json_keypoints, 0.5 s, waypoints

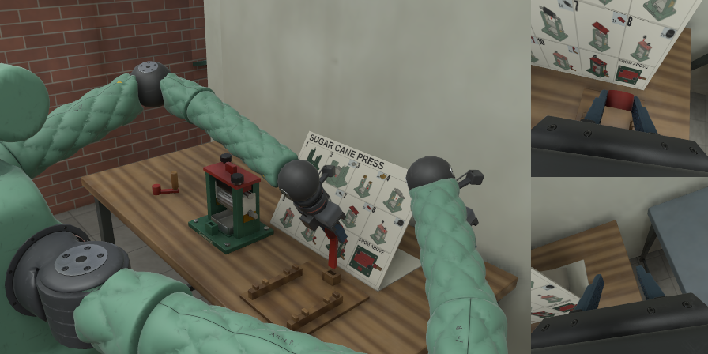R 718 -619 204, 54 -20 -82, -35 -94 0, 58. L 665 -354 153, 55 -15 -82, -25 -97 0, 41. Base. Camera -270 -845 784, 73 54 -42, 60 -80 0
{"right": {"points": [653.5, -595.4, 302.8, 731.5, -582.4, 204.4, 704.2, -655.7, 204.2]}, "left": {"points": [598.2, -336.2, 250.9, 656.8, -383.5, 152.5, 672.4, -324.1, 152.5]}, "base": [0.0, 0.0, 0.000]}

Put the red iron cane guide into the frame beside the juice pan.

{"right": {"points": [653.2, -594.8, 303.5, 731.2, -581.9, 205.1, 703.9, -655.1, 204.9]}, "left": {"points": [539.0, -158.4, 295.1, 599.1, -201.1, 196.9, 612.2, -151.4, 196.8]}, "base": [-0.1, 0.0, 0.000]}
